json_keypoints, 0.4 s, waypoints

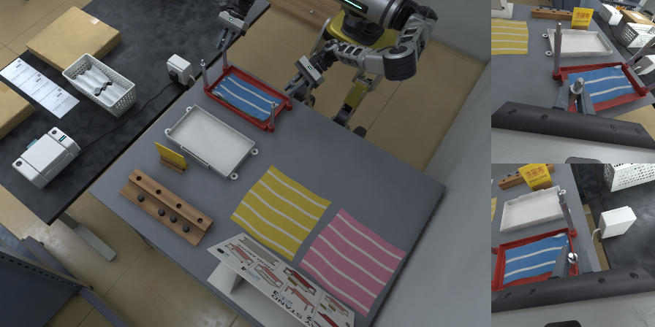R 448 -324 146, 73 3 -68, 4 -100 0, 15. L 430 -14 124, 81 -29 -52, -34 -94 0, 15. Base. Camera 1183 428 1236, -34 -30 -89, -65 76 -1
{"right": {"points": [359.6, -327.6, 227.6, 447.0, -306.3, 146.2, 448.4, -341.6, 146.1]}, "left": {"points": [333.3, 20.7, 185.9, 424.1, -30.8, 124.1, 436.0, 2.4, 123.9]}, "base": [0.0, 0.0, 0.000]}

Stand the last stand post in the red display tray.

{"right": {"points": [360.3, -327.4, 227.4, 446.5, -294.7, 145.2, 448.8, -353.2, 145.2]}, "left": {"points": [333.4, 20.7, 186.0, 420.0, -42.5, 124.1, 440.2, 14.2, 123.8]}}
